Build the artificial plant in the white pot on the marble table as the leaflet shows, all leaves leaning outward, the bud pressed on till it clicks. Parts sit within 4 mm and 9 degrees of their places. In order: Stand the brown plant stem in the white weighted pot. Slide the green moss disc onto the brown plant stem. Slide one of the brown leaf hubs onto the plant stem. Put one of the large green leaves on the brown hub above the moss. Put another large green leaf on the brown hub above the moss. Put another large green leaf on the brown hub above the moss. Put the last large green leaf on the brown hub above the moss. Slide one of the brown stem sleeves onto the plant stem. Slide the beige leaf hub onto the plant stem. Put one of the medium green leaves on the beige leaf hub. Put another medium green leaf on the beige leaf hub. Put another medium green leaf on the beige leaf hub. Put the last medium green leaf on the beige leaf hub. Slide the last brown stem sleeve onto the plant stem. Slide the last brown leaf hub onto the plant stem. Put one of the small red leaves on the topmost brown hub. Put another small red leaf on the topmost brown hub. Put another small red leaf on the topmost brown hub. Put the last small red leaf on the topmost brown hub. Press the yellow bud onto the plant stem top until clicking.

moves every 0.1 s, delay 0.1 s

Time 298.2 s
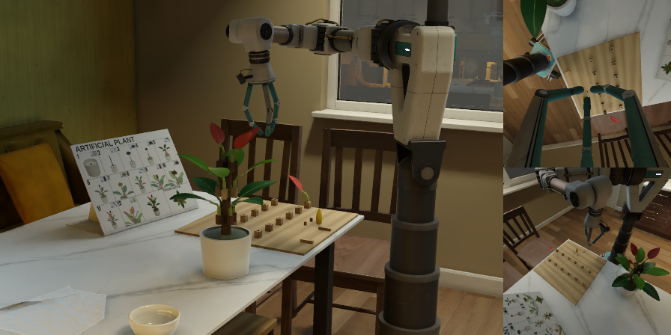C512 R514592782511599507471497596016t500486700i512507700m487507699e565524843

R529532555501494499500
R529534555501494499500
R529535554501494499500
R528536554500494499500e556497505
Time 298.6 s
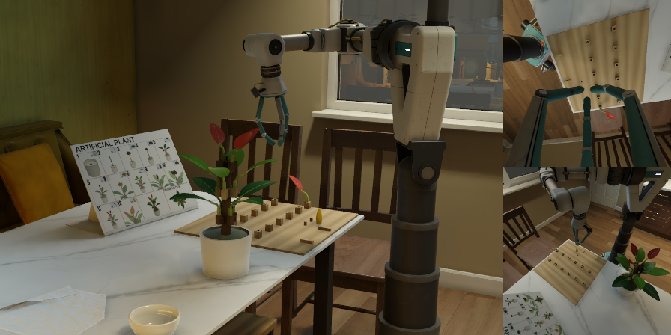C512 R524603801512599508464497593016t500486700i512507700m487507699e587523848

R528537553500494499500
R527538553500494499500
R527540552501494499500
R526540551501494499500
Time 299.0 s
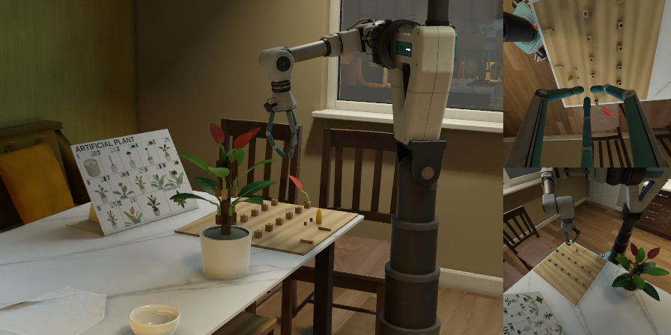C512 R533617820513599508457498590016t500486700i512507700m487507699e602522848

R526541550501494499500
R526542550501494499500e520497498
R526544549501494499500e512501498
R525545547500494499500e507502499
